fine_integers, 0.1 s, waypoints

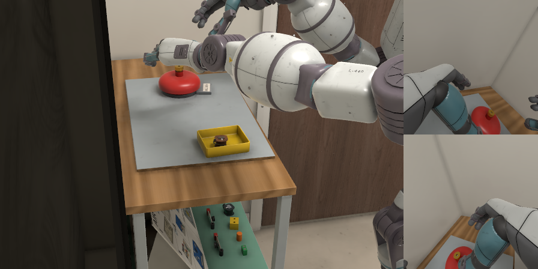R 533 -475 197, 71 1 -70, 7 -100 6, 80, tips 21 8 153, 34 108 155, 9 108 154. L 649 -348 159, -27 -77 -58, -92 39 -9, 119, tips 22 13 152, 30 -128 154, 6 -130 154. Base. Camera 992 884 684, -27 -82 -51, -95 31 0
53332,-47519,19723,28721,1293,11952,7986,2142,753,15317,3356,10770,15468,900,10788,15428,64863,-34835,15852,12153,-19407,7339,11900,2156,1339,15174,3031,-12786,15420,594,-13013,15404,0,0,0

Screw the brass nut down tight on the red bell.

53104,-47380,19762,28564,908,12399,8012,2153,722,15314,3353,10791,15467,895,10754,15441,64877,-34828,15775,12083,-19442,7338,11900,2161,1353,15170,3036,-12999,15383,592,-13007,15401,6,18,-7
